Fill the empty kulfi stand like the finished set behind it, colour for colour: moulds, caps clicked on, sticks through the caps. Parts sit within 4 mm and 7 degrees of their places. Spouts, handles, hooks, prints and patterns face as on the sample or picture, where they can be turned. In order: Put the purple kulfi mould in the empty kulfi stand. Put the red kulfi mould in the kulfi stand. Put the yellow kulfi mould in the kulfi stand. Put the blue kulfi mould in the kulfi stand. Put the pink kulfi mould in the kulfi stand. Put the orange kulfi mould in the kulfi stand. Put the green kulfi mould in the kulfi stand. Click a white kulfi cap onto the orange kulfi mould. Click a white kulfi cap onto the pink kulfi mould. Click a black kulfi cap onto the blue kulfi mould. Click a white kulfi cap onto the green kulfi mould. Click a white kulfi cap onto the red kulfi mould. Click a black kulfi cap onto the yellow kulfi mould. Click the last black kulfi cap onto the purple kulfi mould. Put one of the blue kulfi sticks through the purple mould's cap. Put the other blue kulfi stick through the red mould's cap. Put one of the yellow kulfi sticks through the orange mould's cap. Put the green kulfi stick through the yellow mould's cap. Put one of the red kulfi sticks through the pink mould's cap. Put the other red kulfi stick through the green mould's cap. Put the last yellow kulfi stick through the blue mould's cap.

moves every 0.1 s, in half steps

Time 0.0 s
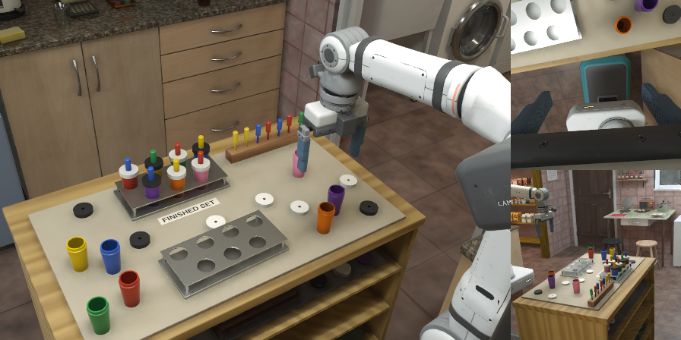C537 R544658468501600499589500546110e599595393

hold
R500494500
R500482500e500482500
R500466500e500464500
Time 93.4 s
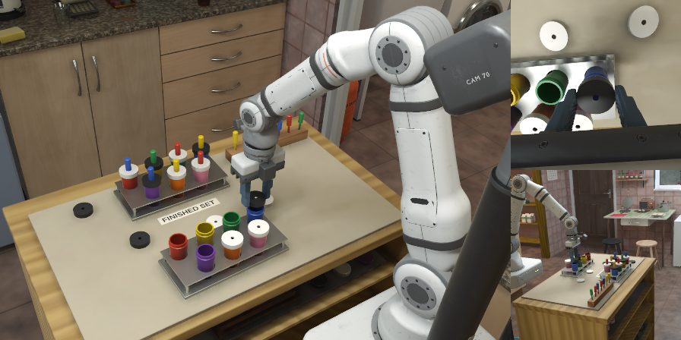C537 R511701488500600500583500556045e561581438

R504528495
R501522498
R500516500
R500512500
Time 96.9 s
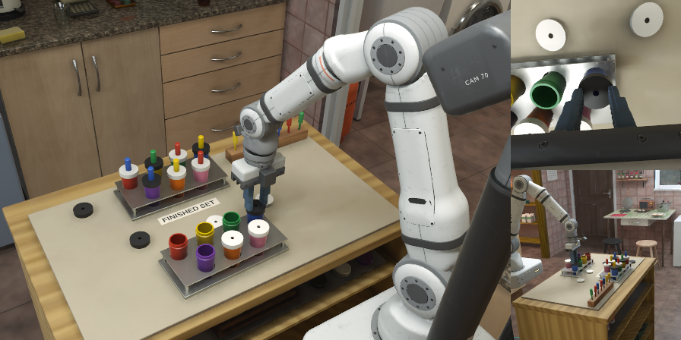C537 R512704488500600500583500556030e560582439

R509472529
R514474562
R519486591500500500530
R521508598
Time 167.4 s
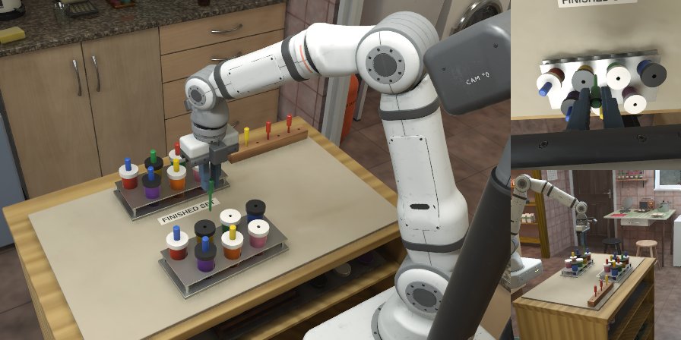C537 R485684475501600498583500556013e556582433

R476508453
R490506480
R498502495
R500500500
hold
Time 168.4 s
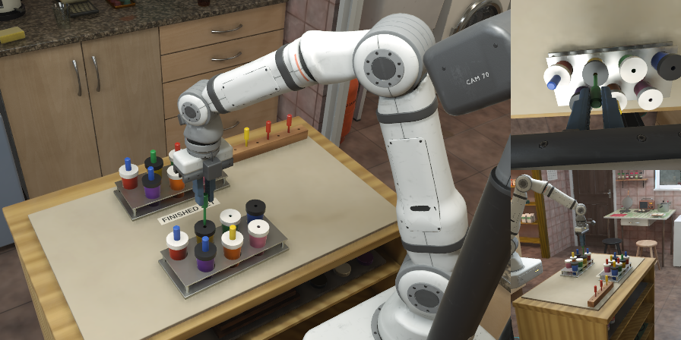C537 R484688469502600499583499556013e554582431

R500530500
R499540502
R500546500
R500546500
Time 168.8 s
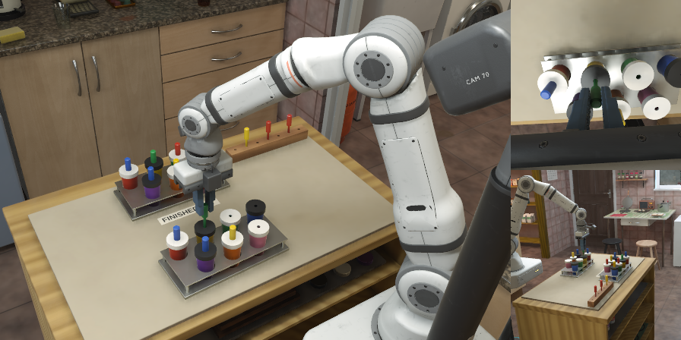C537 R484696469502600499583499556013e550584433

R500538500
R500524500
R502514501
R500506500500500500510
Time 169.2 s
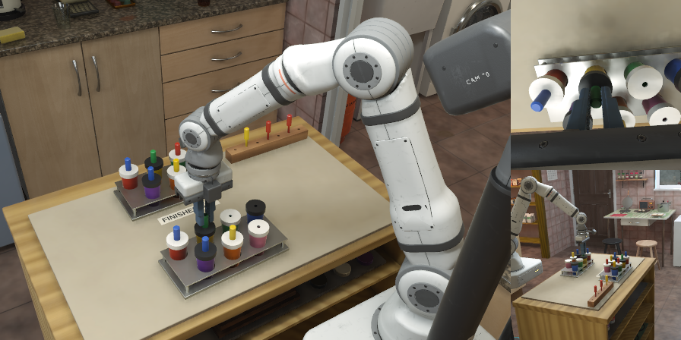C537 R484702469502600499583499556013e548585434

R500502500
hold
hold
hold
hold
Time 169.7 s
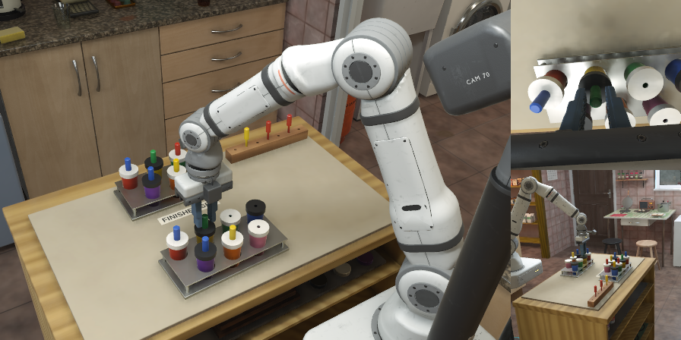C537 R484702469502600499583499556023e547585434

R500482500
R502464501
R506464508
R511474523
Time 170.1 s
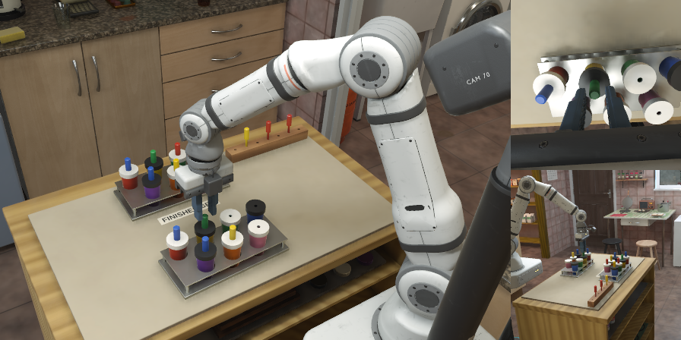C537 R485697470502600499583499556023e550584433

R522484552
R534490580
R543494596
R545498603
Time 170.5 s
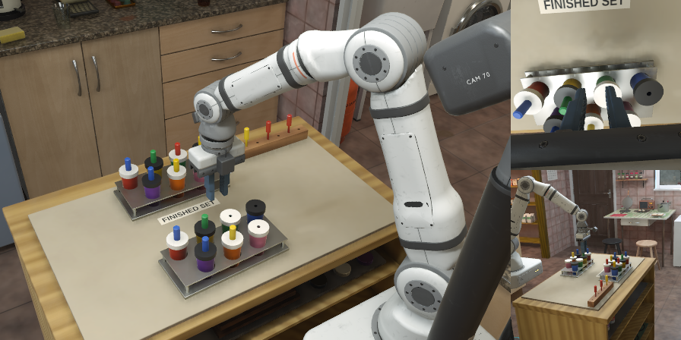C537 R491694485501600499583500556023e553584439

R546500605
R546500605503502499500
R546502605
R546504605
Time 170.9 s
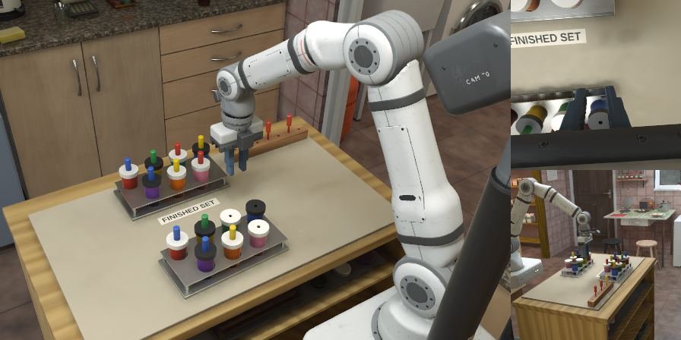C537 R501694507502600499583499555023e554587449

R546504605502500501500
R546504605
R546504603
R546504605502502501500
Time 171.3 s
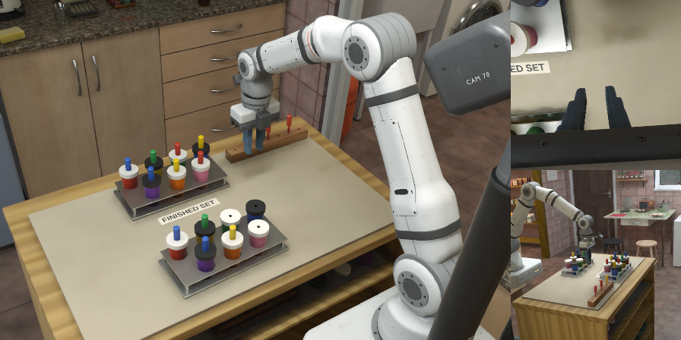C537 R511695530501600499583500556023e555593461

R546504605
R546504603
R546506603
R546508603
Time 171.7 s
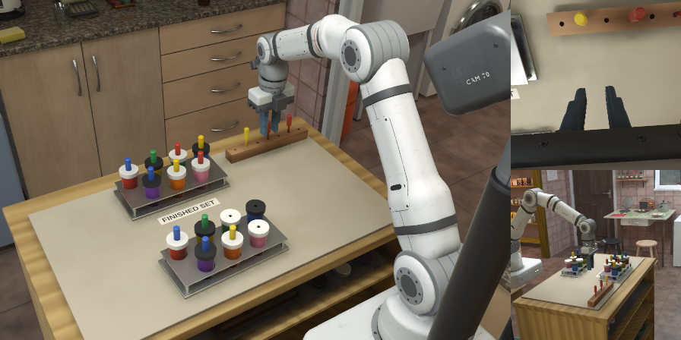C537 R519696549501600499584500555023e557602475

R546508605
R545508603502502501500
R543510600
R542512593
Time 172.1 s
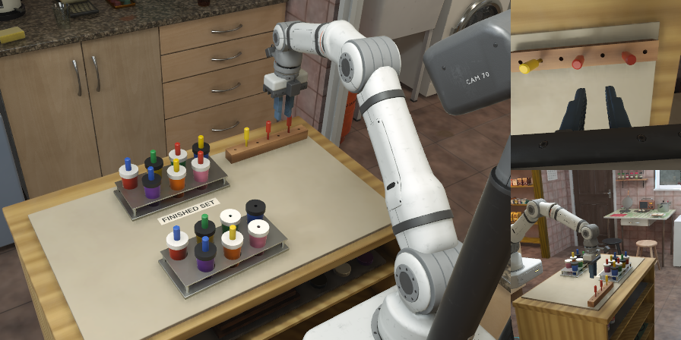C537 R530698574500600499584500554023e560616489

R531516570
R519516543
R509510518
R502502505
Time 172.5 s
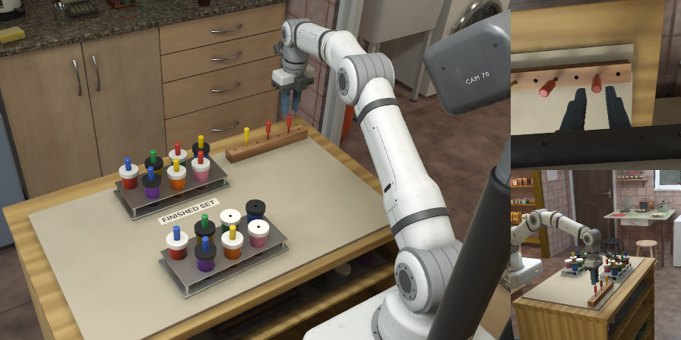C537 R535701585500600500584500554023e561626497

hold
hold
hold
hold
R500512500
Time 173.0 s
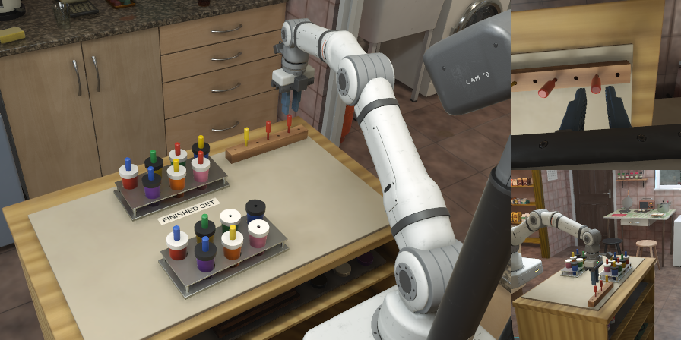C537 R535701585500600500584500554023e561626497

R502524501
R502530501
R502528501
R500524500
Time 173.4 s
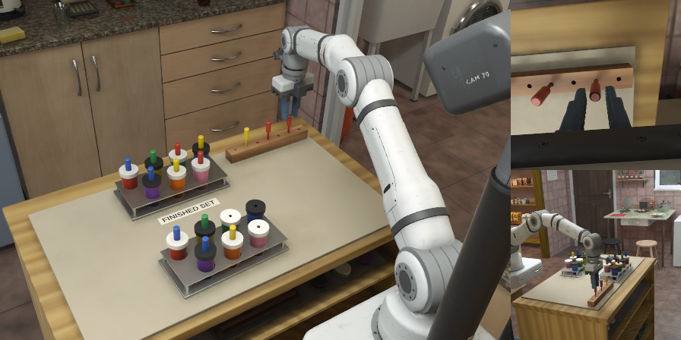C537 R536707585500600500584500554023e561628498

R500518500500500500477
R500510500
R502504501
hold
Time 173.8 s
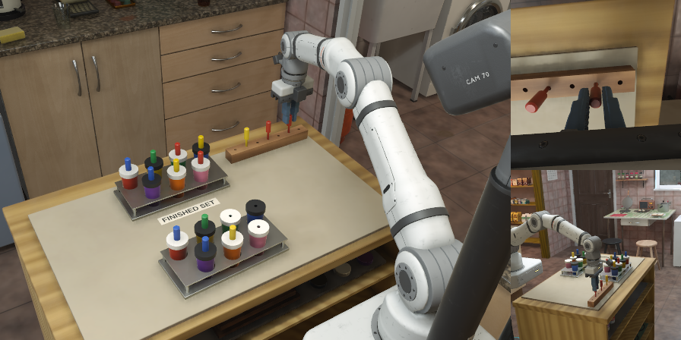C537 R536710585500600500584500554014e561629498

hold
hold
hold
hold
R500482500
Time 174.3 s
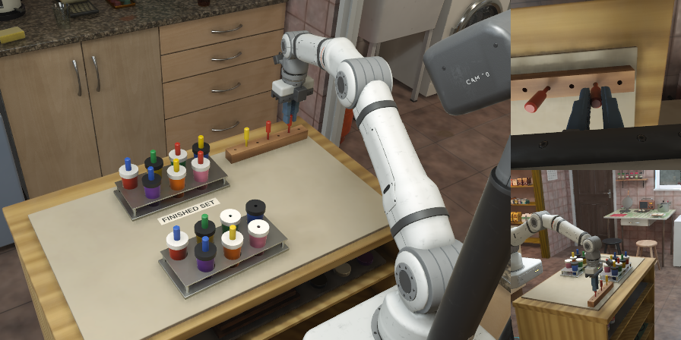C537 R536709585500600500584500554013e561629498

R500462500
R501442498
R499436491
R496434475
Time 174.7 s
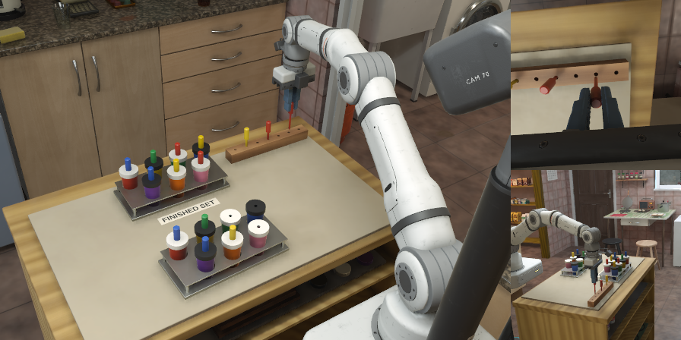C537 R535697584500600500584500554013e562625496

R491438452
R485446427
R482456407
R479468395500498500500
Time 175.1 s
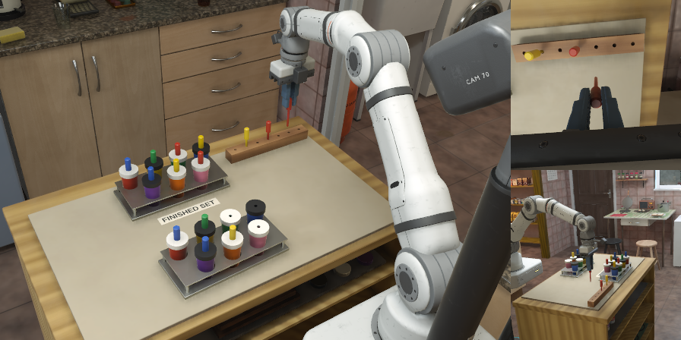C537 R532687568500600501584499554013e562609484

R478478393501498503500
R479486391
R479490391
R479492391
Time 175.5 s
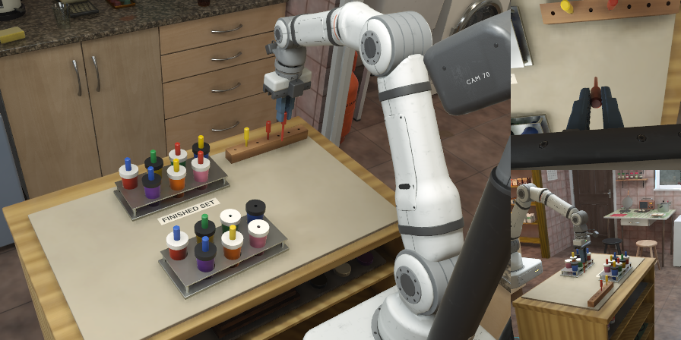C537 R527684545499600502584500555013e563593466

R478494393500498500500
R476496392
R477498390
R479498391499500502500
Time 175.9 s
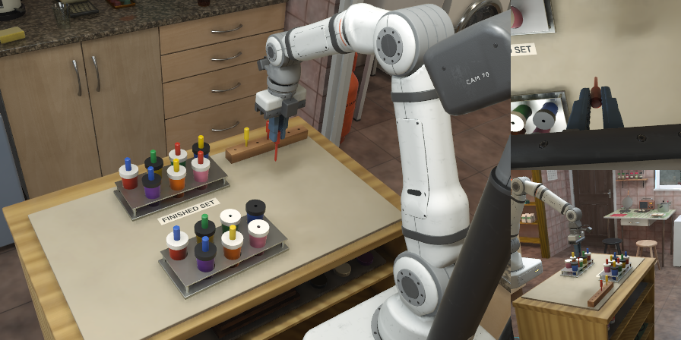C537 R522683521499600502583499556013e566584450

R479500391
R479500391501498503500
R476500392
R477500390
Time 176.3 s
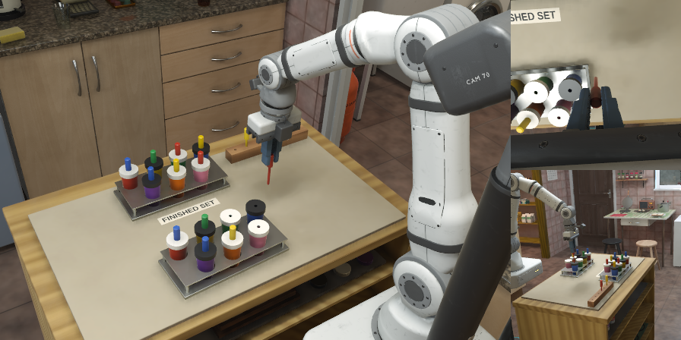C537 R518683498498600504583500556013e570579435

R478502393
R479502395
R479502402
R484504424
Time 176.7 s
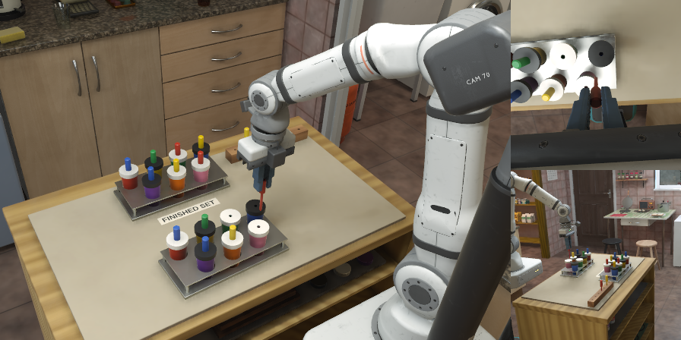C537 R513684476498600504583499556013e575576424

R490504450
R493502476499500502500
hold
hold
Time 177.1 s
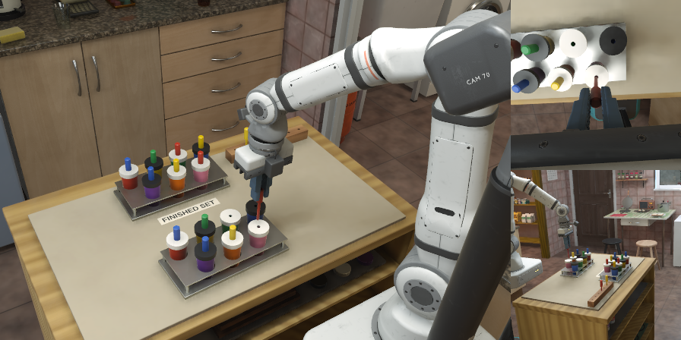C537 R512684472497600504583500556013e576576421

hold
hold
R504508495
R507518492
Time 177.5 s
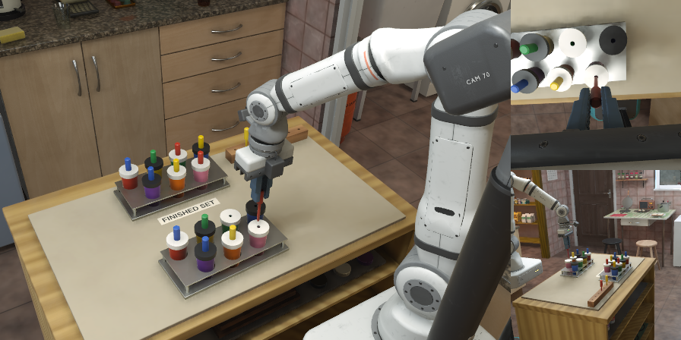C537 R513686471497600504583500556013e576576421

R505522493
R501522498
R499530502
R500540500
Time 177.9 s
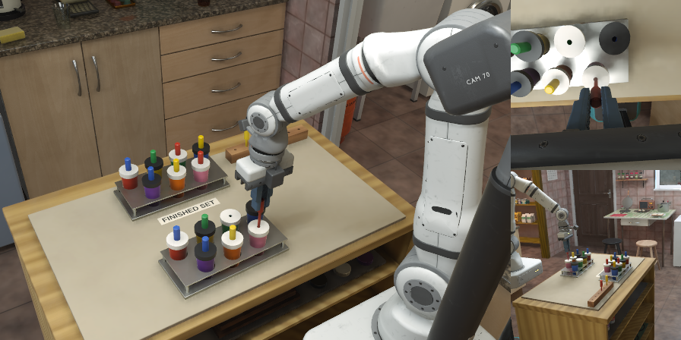C537 R513692471497600504583500556013e574576423

R500546500
R500546500
R500536500
R500524500
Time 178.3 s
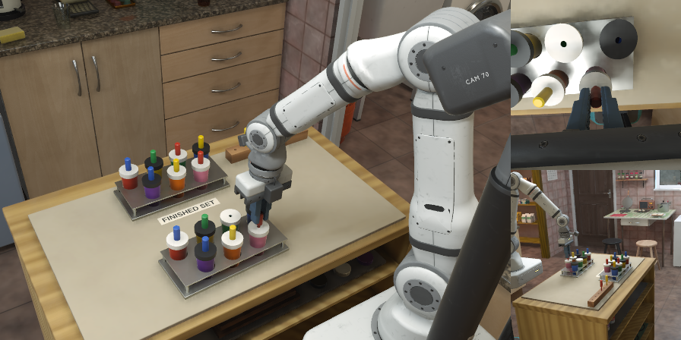C537 R513700471497600504583500556013e569577427

R500512500
R500506500500500500510
hold
hold
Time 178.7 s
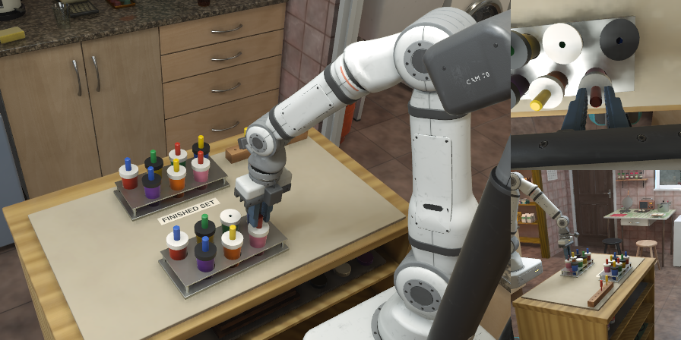C537 R513702471497600504583500556023e568578428

hold
hold
hold
R500482500
R500466500
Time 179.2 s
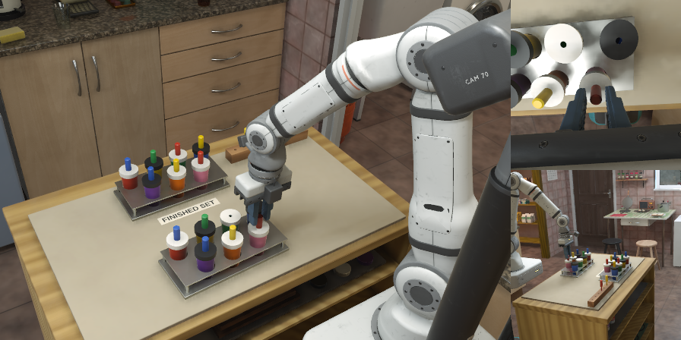C537 R513699471497600504583500556023e569577427

R502466507
R502474520
R502482547
R506488574498500499500
